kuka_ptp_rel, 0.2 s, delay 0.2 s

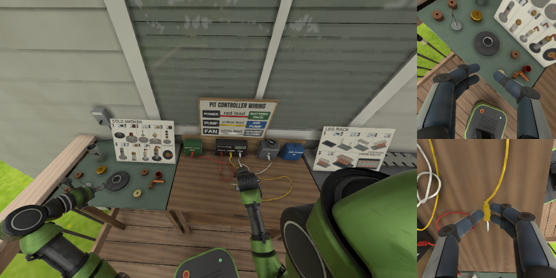R joints 8 -19 132 -14 -68 -161, 405 -296 73, 10 -4 -99, -88 46 -11, 9, tips 0 -13 145, 12 14 146, -12 13 147. L joints 36 4 131 58 -105 92, 497 369 231, 57 8 -82, 30 -95 12, 23, tips 0 20 145, 12 -20 147, -12 -20 147. Torso joints 677. Base. Head -17 46. Camera 109 -23 824, 66 -21 -72, -30 -95 0

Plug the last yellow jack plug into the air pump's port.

R: PTP_REL {A1 5.59, A2 1.09, A3 -0.82, A4 -2.23, A5 2.60, A6 2.41}
R: GRIP(0.0)
